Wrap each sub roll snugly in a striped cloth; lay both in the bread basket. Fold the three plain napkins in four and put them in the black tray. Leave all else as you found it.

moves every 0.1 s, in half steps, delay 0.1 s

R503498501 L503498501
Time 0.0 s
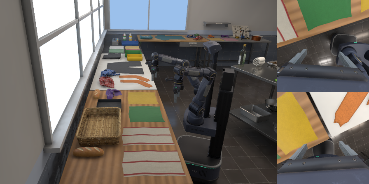C522 R543690793500600500532500595110e618652802 L578682655500600500532500595110e647639689

R503496501 L503496501
R503488501e500490500 L503488501e500490500
R503478501e500478500 L503478501e500478500
R503466501e500466500 L503466501e500466500
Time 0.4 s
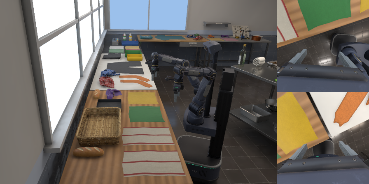C522 R543687793500600500532500595110e618650802 L578679655500600500532500595110e646637689

R501460502e500462500 L503460501e500460500
R501450502e497458499 L501450502e499456498
R503446501e496460498 L503446501e499458498
R503450501e497460499 L503448501e499458498
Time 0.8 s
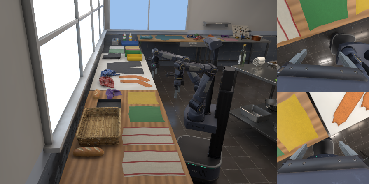C522 R543677793500600500532500595110e617642802 L578669655500600500532500595110e646628688

R503456501e500460500 L503456501e500458500
R501458502e500460500 L501460502e500458500
R503456501e500458500 L503456501e500458500
R503460501e500458500 L503458501e500458500
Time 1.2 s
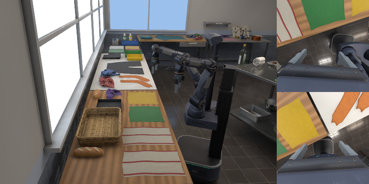C522 R543668793500600500532500595110e617633802 L578660655500600500532500595110e646619688

R503456501e500458500 L503458501e500458500
R503456501e499460498 L503456501e500458500
R503458501e500458500 L503456501e500458500
R503456501e500458500 L503456501e500458500
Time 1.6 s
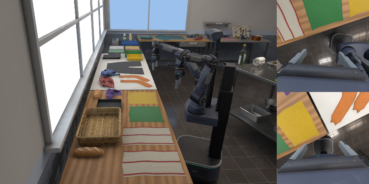C522 R543659793500600500532500595110e617624801 L578651655500600500532500595110e646610688

R503458501e501458502 L503460501e500458500
R503460501e500460500 L503460501e500460500
R501458502e500458500 L503458501e500458500
R503456501e500458500 L503456501e500458500
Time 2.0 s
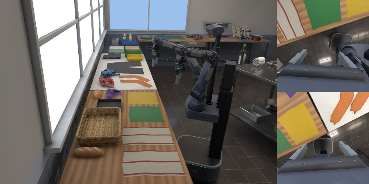C522 R543650793500600500532500595110e617615802 L578642655500600500532500595110e646601689

R503456501e500458500 L503456501e500458500
R503456501e500458500 L503456501e500458500
R503456501e500458500 L503456501e500458500
R503458501e500458500 L503458501e500458500
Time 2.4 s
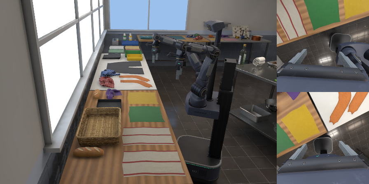C522 R543641793500600500532500595110e617606802 L578633655500600500532500595110e646592689

R503464501e501456502 L503464501e500458500
R503472501e505458504 L503472501e501460502
R501484502e502474503 L503482501e501476502
hold
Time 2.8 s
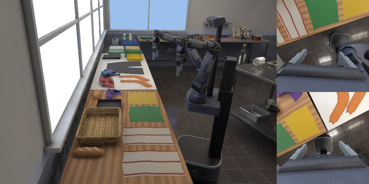C522 R543635793500600500532500595110e618597802 L578627655500600500532500595110e646585689

hold
hold
hold
B501501503
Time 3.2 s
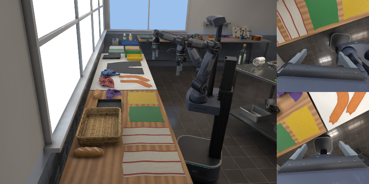C522 R543635793500600500532500595110e618598802 L578627655500600500532500595110e646585689

B507503514
R503498501 B515506530
L498500501 B523510547
B528513559
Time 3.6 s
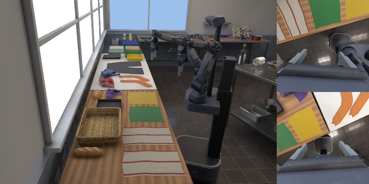C522 R534635783500600500525500597110e607598798 L580627648500600500525500597110e645585687

B532515566
B532515567
B528514560
B523511550
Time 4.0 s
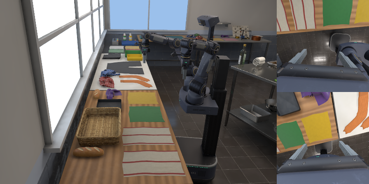C522 R513636755500600500506500600110e583598784 L584627631500600500506500600110e641585682

B516507534
B508503517
hold
B500500501
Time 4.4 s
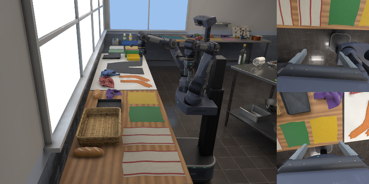C522 R508635745500600500499500600110e576597778 L587627626500600500499500600110e641585681

B501501503
B503501505
B504502506
B504502508
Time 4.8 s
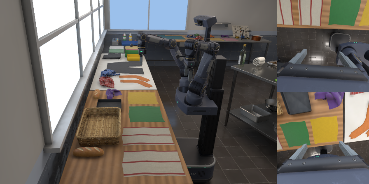C522 R507635743500600500498500600110e574598777 L587627625500600500498500600110e640585680

B504502510
B505502511
B506502512
B507502513
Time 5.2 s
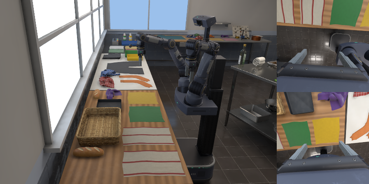C522 R505635738500600500495500600110e571598774 L589627622500600500495500600110e640585679

B507503514
B507503515
B507503515
B508504516
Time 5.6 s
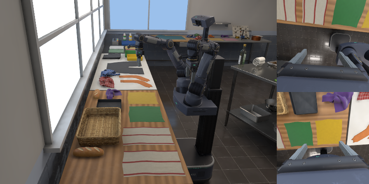C522 R502635730500600500490500600110e567598770 L591627619500600500490500600110e640585678

B509504517
B509504518
B509503518
B508504518
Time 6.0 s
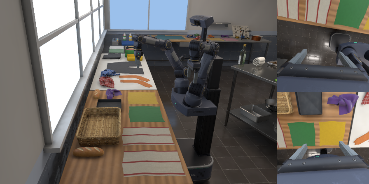C522 R499635722500600500485500599110e561598764 L593627615500600500485500599110e639585677

B508504518
B509504518
B509503518
B508503517
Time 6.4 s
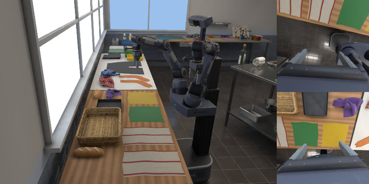C522 R496635712500600500480500598110e556598758 L597627611500600500480500598110e638585675

B508503516
B508504516
B507503515
B507503514
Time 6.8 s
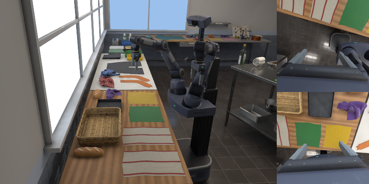C522 R494635704500600500475500597110e552598753 L599627608500600500475500597110e638585674

B507503514
B506503513
B505502511
B504502509
